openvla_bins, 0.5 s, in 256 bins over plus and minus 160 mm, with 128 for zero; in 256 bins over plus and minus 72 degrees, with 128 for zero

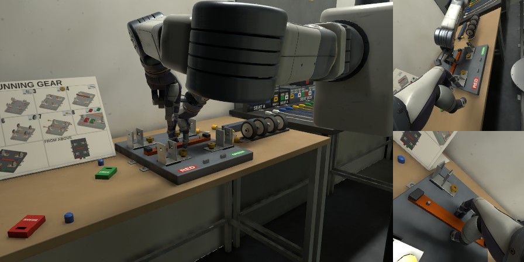R -58 39 1033, 4 96 28, -63 -19 75, 40, tips 15 19 124, 24 73 126, 6 75 125, -10 40 65, -22 39 59. L -58 -26 738, 2 97 25, -13 25 -96, 17, tips 15 -24 124, 15 -69 125, 6 -43 74, -10 -41 66, -22 -39 60. Base. Camera 1164, -2 -97 -25

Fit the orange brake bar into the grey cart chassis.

147 105 131 128 122 127 117 128 130 128 128 129 128 128 127 128 128 128 128 128 128 128 117 128 137 128 123 127 48 128 128 128 128 128 128 128 128 128 128 129 128 128 128 128 128 128 128
